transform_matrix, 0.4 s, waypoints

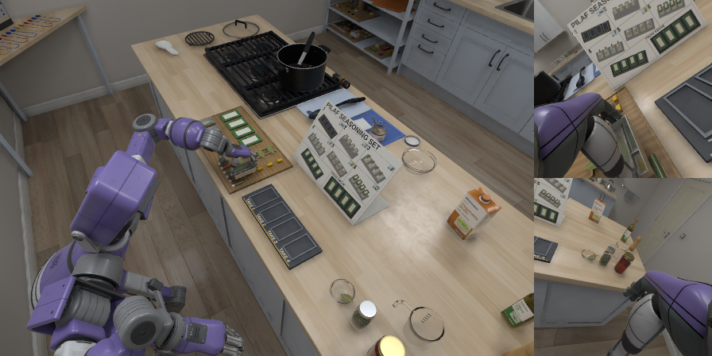R 414 -270 1170, 0 0 -100, 100 0 0, 96, tips 15 -12 123, 21 106 124, 4 106 125, -13 107 122. L 436 435 977, 2 0 -100, -86 -50 -1, 92, tips 15 6 124, 21 -100 125, 4 -101 125, -12 -101 122. Base. Camera 539 -464 1953, 0 66 -75, 100 0 0
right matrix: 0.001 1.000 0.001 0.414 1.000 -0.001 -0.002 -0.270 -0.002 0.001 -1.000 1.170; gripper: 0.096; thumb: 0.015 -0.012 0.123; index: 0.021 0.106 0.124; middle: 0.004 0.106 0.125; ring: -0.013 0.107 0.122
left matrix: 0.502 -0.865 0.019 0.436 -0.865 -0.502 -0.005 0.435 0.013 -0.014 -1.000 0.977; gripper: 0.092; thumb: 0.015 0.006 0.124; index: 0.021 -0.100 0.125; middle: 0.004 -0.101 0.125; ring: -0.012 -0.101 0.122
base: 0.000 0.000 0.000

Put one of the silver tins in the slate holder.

right matrix: 0.001 1.000 0.001 0.414 1.000 -0.001 -0.001 -0.270 -0.001 0.001 -1.000 1.170
left matrix: 0.501 -0.865 0.030 0.494 -0.865 -0.502 -0.014 0.349 0.027 -0.019 -0.999 0.976; gripper: 0.077; thumb: 0.015 -0.011 0.127; index: 0.021 -0.090 0.128; middle: 0.004 -0.097 0.125; ring: -0.012 -0.098 0.122
